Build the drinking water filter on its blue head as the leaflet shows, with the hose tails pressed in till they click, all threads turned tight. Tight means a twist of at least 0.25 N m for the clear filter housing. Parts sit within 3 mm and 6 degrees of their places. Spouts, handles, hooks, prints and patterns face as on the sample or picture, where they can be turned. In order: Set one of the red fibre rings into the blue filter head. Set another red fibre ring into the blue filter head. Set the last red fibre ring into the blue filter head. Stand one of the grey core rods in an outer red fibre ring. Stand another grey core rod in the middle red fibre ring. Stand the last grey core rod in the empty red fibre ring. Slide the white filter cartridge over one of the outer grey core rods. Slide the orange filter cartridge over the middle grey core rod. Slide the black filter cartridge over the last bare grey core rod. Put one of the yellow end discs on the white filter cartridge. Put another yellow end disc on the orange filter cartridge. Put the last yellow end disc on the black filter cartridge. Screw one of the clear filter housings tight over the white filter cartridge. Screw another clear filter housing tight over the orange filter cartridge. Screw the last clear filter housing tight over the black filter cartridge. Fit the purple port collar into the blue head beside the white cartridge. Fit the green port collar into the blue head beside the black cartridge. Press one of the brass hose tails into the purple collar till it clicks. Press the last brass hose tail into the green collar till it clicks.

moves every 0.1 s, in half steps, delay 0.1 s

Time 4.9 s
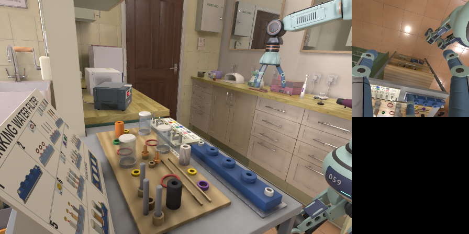C518 R617534496500600500522500402142t500418647i571541647m429541647e679457434

hold
B502499501
B509495504
B518490509
B527485514
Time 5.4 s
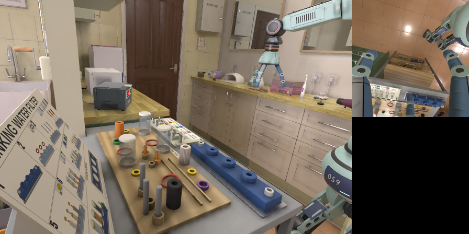C518 R615533495499600501523501403142t500418647i571541647m429541647e678457435

B535481518
B543478521
B548475524
B553472527
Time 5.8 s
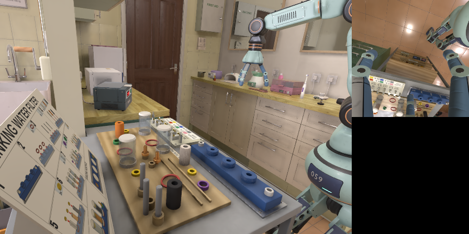C518 R593533496499600500528501404142t500418647i571541647m429541647e661457438

B557470529
B559469530
B560469530
B560469530
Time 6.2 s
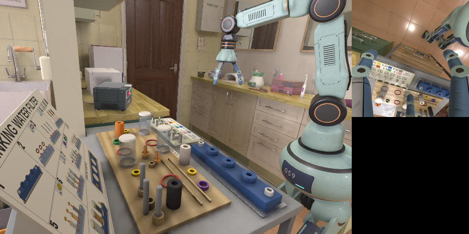C518 R559534493500600500537500407142t500418647i571541647m429541647e634457442

B558470529
B554472527
B548475525
B543477522
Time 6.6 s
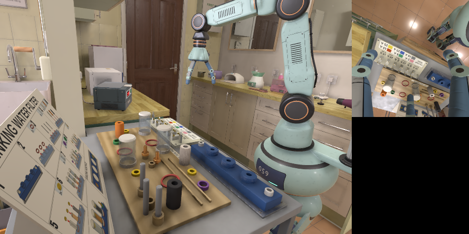C518 R527534488500600500545500411142t500418647i571541647m429541647e605457443

B537480519
B529485515
B521489511
B511494505
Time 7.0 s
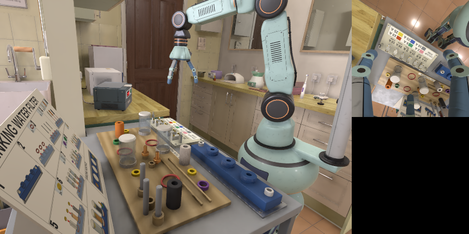C518 R507534483500600500549500413142t500418647i571541647m429541647e586457442

hold
hold
hold
hold
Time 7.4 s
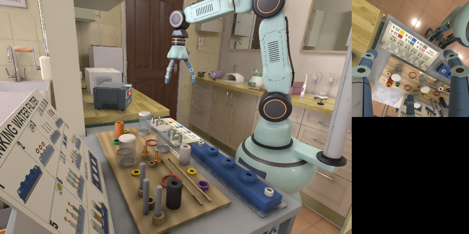C518 R506533482500600500550500413142t500418647i571541647m429541647e583457442

hold
hold
hold
hold
hold
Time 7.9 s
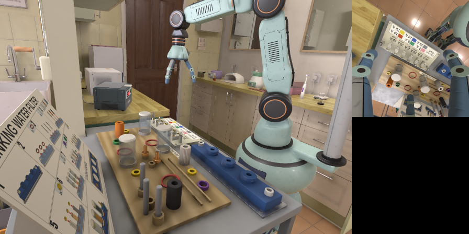C518 R506534482500600500550500413142t500418647i571541647m429541647e583457442

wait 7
R490500486500506500500t500509500i492495500m508495500
R478498469502512500500t500512500i490494500m510494500
R463498445502514500500t500511500i490495500m510495500
R452500425500512500500t500508499i491495499m509495499
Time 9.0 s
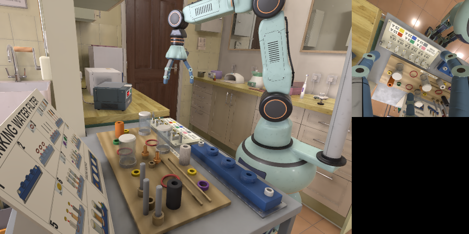C518 R503533479500600501546501411132t500426647i564537647m436537647e582457442

R445500416500510500500t500506500i491495500m509495500
R443498414500508502500t500505500i491494500m509494500
R441500413500508502500t500506500i490494500m510494500
R441500413500508502500t500507500i490494500m510494500
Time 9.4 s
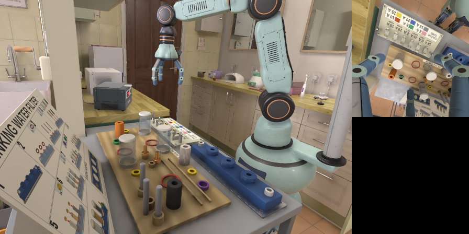C518 R492533462500600502539502408109t500435647i553531647m447531647e577459440

R443504414500510500500t500508500i490495500m510495500
R443508414500512500500t500508500i490494498m510494498
R443518416500514502500t500508500i490495495m510495495
R445532418500516502500t500508500i496497499m504497499
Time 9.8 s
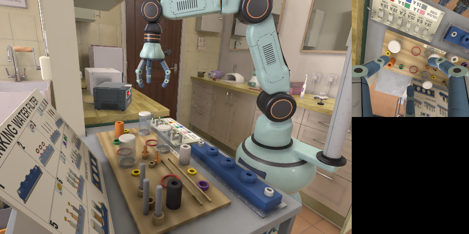C518 R481534445500600503533503406088t500443647i543525647m457525647e567464438

R450548425500516502500t500509500i497498497m503498497
R455562433502516502500t500511495
R461576442502516502500t500509498i486492494m514492494
R466586451500516502500t500503498i500500499m500500499
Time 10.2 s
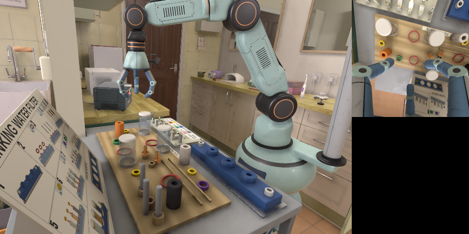C518 R468544426500600504520504402068t500455646i535520643m465520643e555471433

R473594462500516500500t500509498i491495497m509495497
R479596473500516500500t500500498i506504502m494504502
R487600480502514502500
R490600485502512502500
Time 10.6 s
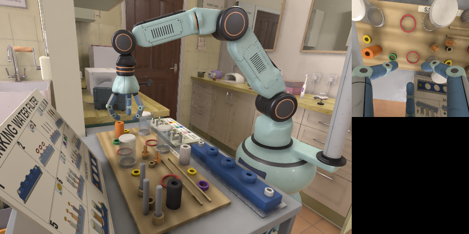C518 R462564417500600505507505400052t500464643i528516640m472516640e546480428

R493588491500510500500
R497576495500508500500
R498556498
R500536498500504502500
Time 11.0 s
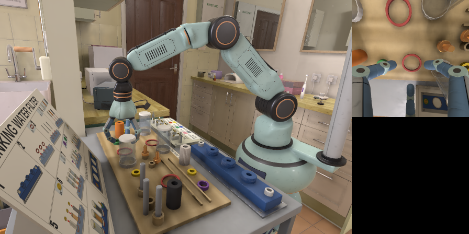C518 R461584415501600506499506400064t500460642i534520642m466520642e539487426

R502518500
hold
hold
hold
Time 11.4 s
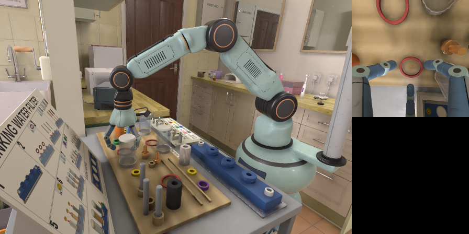C518 R461589414500600506498506400064t500460642i534520642m466520642e538488426

hold
R498504498
R496508497
R496512497
R498510498
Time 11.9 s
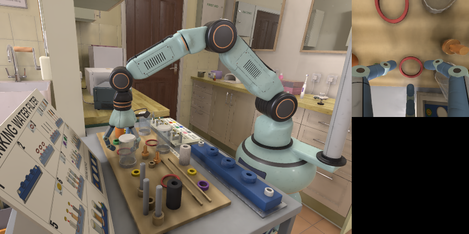C518 R460590414500600506498506400064t500460642i534520642m466520642e538489425

R500510498
R500510500
R500512500
R500512500
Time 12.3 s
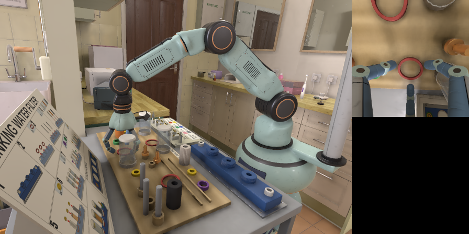C518 R460592414500600506498506400064t500460642i534520642m466520642e537490425

R500512500
R500510500
R500500500
hold
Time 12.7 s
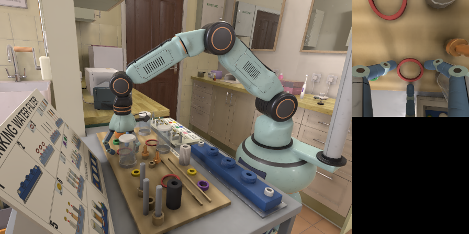C518 R460594414500600505498505400064t500460642i534520642m465520642e537490425

R500500500
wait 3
R500504500
R500508500t500502498i496497494m504497494
R502512500t500506493
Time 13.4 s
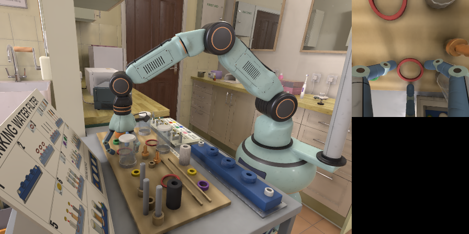C518 R460594414500600506498506400064t500460642i535520642m465520642e537490425

R500514502t500505494i495497494m505497494
R500510502t500503496i496498495m505498495
R500508500i495498496m505497496
Rt500500501i499500500m505497498
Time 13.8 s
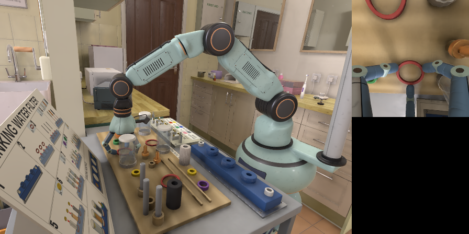C518 R460595414500600506498506400053t500465636i530517635m470517635e536491425

Rt500499504i498498500m502499500
Rt500503503i495497499m504498499
Rt500503502m504498499
R500506500t500505497i494496496m505497497
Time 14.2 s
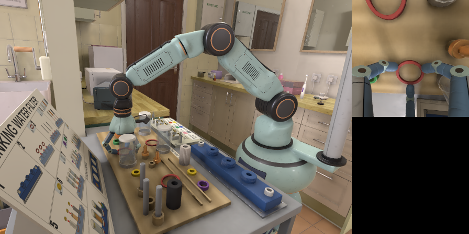C518 R460595414500600506498506400051t500464638i528516634m472516634e536491425

Ri495497497
R500504500
R500496500
R500488500
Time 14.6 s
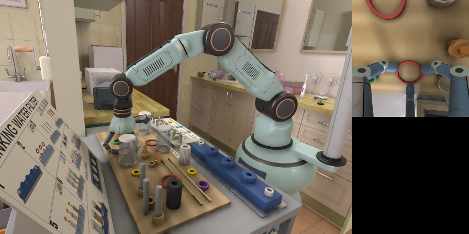C518 R460595414500600506498506400050t500465637i527516633m472516633e536491425

R500482500
R500476500t500505499i496496499m504496499
R500462500
R500446500
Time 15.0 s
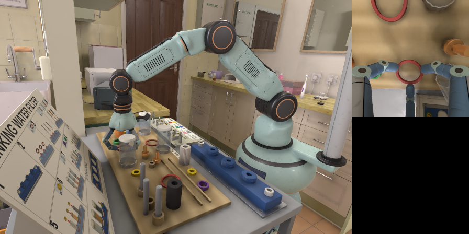C518 R460592414500600506498506400049t500465637i527515633m473516633e537489425

R508422497
R519404495
R536404485
R556414477
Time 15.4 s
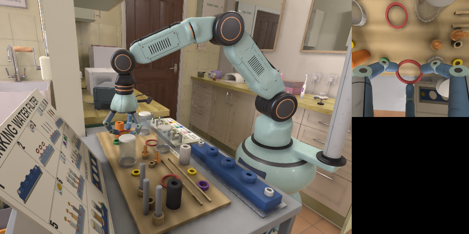C518 R463573413499600506498506400049t500465637i527515633m472515633e543483426

R577444468
R592474462
R600490459
R600498459
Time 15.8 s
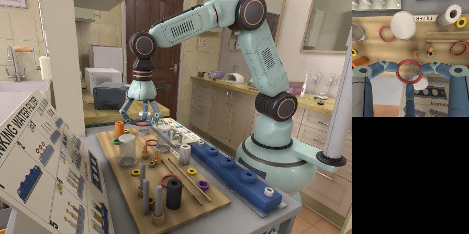C518 R481562405499600506498506400049t500465637i527515633m472515633e558471426

R602500459
R602500459
R602500459
R602502459
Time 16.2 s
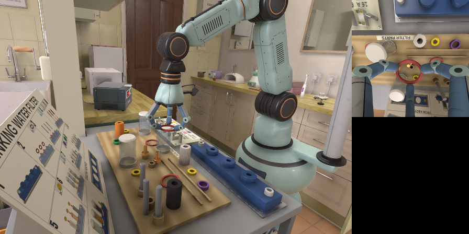C518 R503562396499600506498506400049t500465637i527515633m472515633e573462426

R600502459
R601502457
R600504459
R602508459
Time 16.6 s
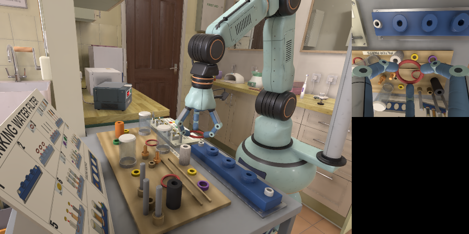C518 R526563387499600506498506400049t500465637i527515633m472515633e586458430

R600514459
R596520459
R594530458
R590542462
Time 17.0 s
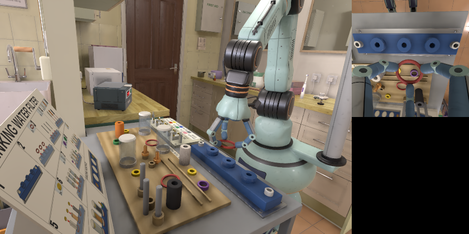C518 R548566378499600506498506400049t500465637i527515633m472515633e592456433

R571554469
R549560478
R528552488
R511536495
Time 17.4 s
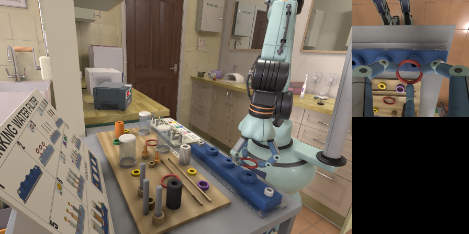C518 R562578373500600506498506400049t500465637i527515633m472515633e591457429

R502520498
hold
hold
hold
R500500498502500500500
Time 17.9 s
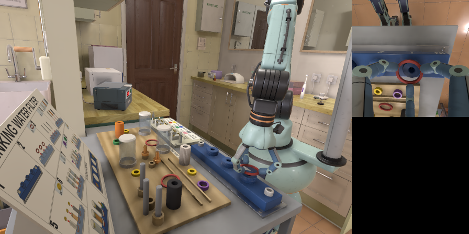C518 R562582372500600506498506400049t500465637i527515633m472515633e589458425

R501504494504500499500
R499508492506500499500
R499508494506500501500
R501508496504500501500t500506497i497498498
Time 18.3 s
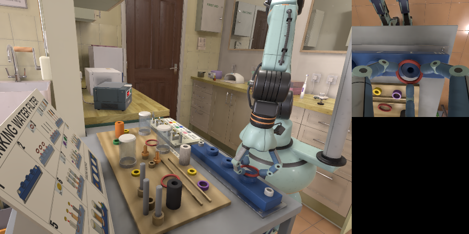C518 R562582371501600508498508400049t500465637i527515633m472515633e588458423

R500510498504500501500
R500510500
R500510500
R500512500
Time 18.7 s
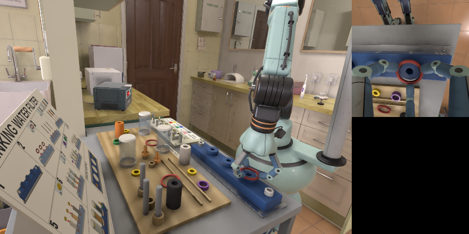C518 R562584371500599511498511401049t500465637i527515633m472516633e586459420

R500512500
R500512500
R500510500
R500510500
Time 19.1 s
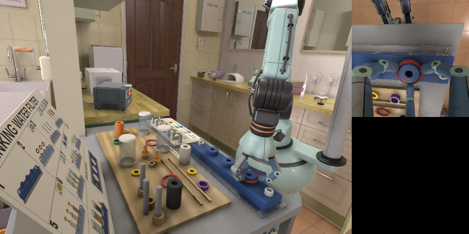C518 R562587371500599511498511401049t500465637i527515633m472516633e586460418

R500510500
R500512500
R500512500
R500498500t500504498i496498499
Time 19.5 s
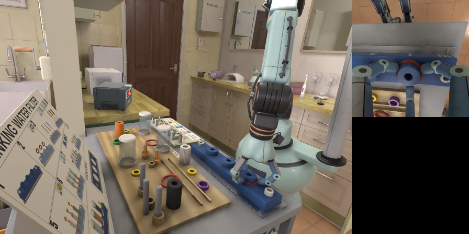C518 R562589371500599511498511401049t500465636i528515633m472515633e585461417

R500498500
Rt500505499
hold
hold
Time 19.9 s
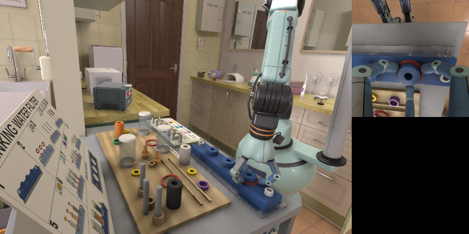C518 R562589371500599511498511401049t500465636i528515633m472515633e585461417

hold
R500498500t500504498i497498499m503498499
R500496500t500501500i499499500m501499500
R500492500t500498502i501501502m499501500
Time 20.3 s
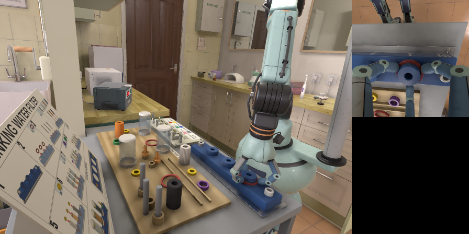C518 R562589371500599511498511401049t500466637i528516633m472515633e585461417

R500490500t500495505i503502505m497502503
Rt500494506i506504508m492504508
Rm493504508
R500500500t500498501i503502504m496503505
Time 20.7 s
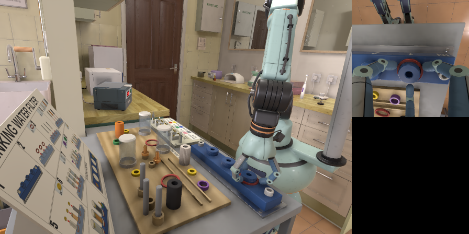C518 R562587371500599511498511401060t500460642i532518639m467518639e586460418

hold
Rt500500499i501501501
R500498500
R500480500i502501501
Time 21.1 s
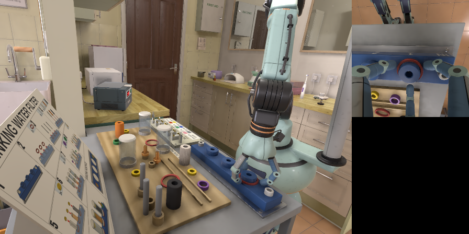C518 R562587371500599511498511401064t500460642i534519642m465520642e586460418

R500460500500502500500
R496450501500512500500m501500500
R490448503498524500500t500499502i501501501m499501502
R478450501498532500500
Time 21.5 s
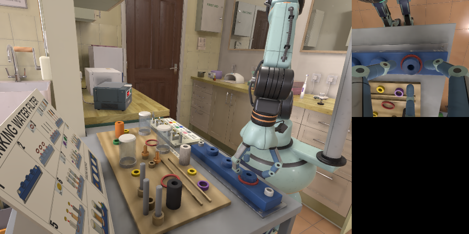C518 R562578371501599511491511401065t500460642i535520642m465520642e588458423

R466458501498534500500
R450466499498534500500i500500501
R434472499498536502500
R419482499498536502500
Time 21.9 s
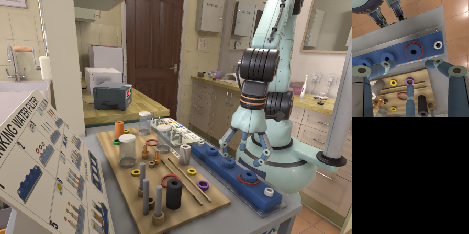C518 R553569371503600508466509406068t500458644i536521644m464521643e589457427

R407488501498536502500
R401494501498534502500
R401500501497534504500
R405508501497536504500
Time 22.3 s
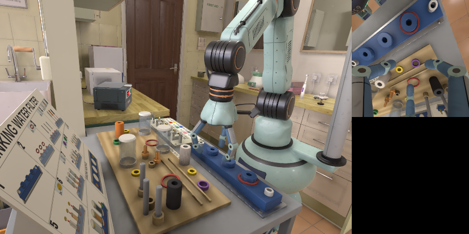C518 R532567371505600505442507418067t500458644i536521644m464521643e583460423

R415514501497534504500
R427524500497534504500
R437532500497536504500
R447540501499536506500
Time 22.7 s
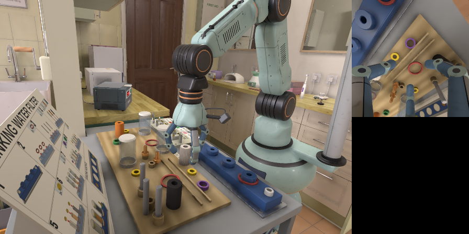C518 R515571371504600502423504437067t500458644i536521644m464521644e573465418

R458546500499536506500
R472552500499534504500
R480556499497532504500
R488548500497526504500
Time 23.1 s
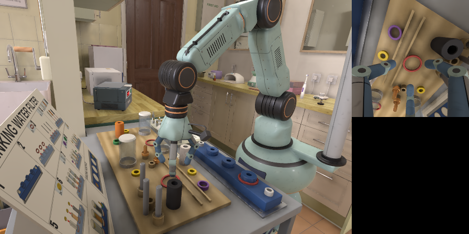C518 R507580371502600501410502457067t500458644i536521644m464521644e565470414

R496534501500518502500
R500518500
hold
hold
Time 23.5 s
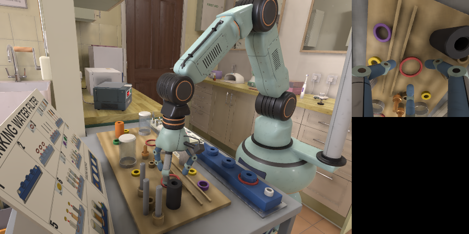C518 R505588371501600500405501470067t500458644i536521644m464521644e561473412

hold
R498500500503494490500t500502500i497498500m504498500
R494500497509486481500t500506499i493496498m508496498
R492506497511482479500t500502500i498499500m503499500
R496510497509484481500t500503499i496497499m504498499
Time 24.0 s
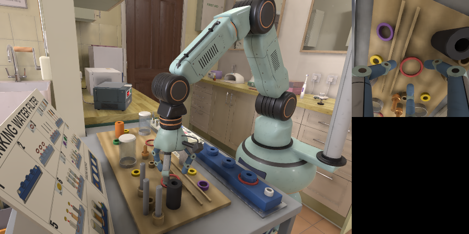C518 R505588371508600504407508465062t500461644i533519644m467519643e559475411

R498506500506490487500t500503499i496498499m504498499
hold
Rt500502499
Rt500496499i506503499m494503500
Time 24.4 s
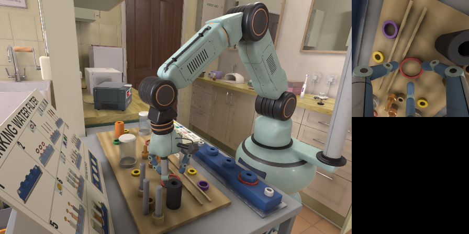C518 R504589371517598509411519459053t500464643i529517643m471517642e554480408

hold
Rt500496500i506503500
hold
hold
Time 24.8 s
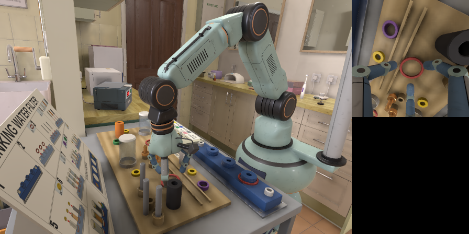C518 R504589371517598509411519459062t500461642i534519642m467519642e554480408

R498508498498500498500
R498516498499500496500
R500520500
R502520500t500502498i496498494m504498494
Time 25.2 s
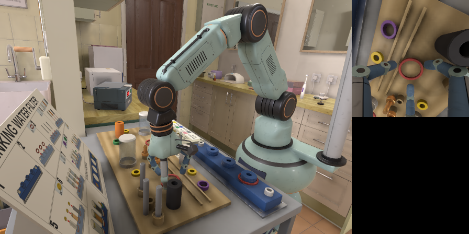C518 R504591371518598508411520459063t500460642i534520642m466520642e553481407

R502516500t500505493
R502510500t500505494i496498494m504498494
Ri496498495m504498495
R500502500t500501498i496497496m504498496
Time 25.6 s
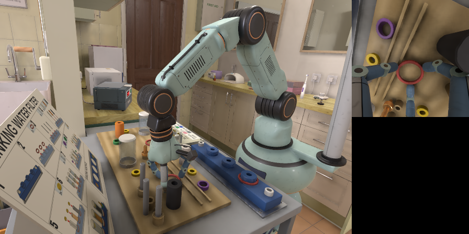C518 R505594371518598509411520459054t500465637i530518636m470518636e552483407

Rt500501501i499499500m501499500
Rt500500504i498499501m502498501
Rt500502503i496498500m503497500
Rt500503501i495497497m505496497
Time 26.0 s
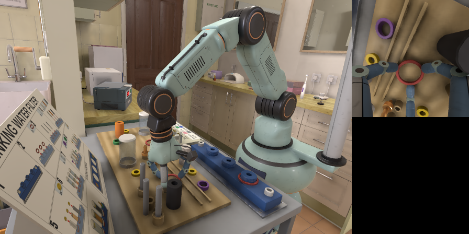C518 R505594371518598508411520459052t500464637i529516634m471517634e552483407

Rt500505497m505497496
hold
Rt500505497
R500494500
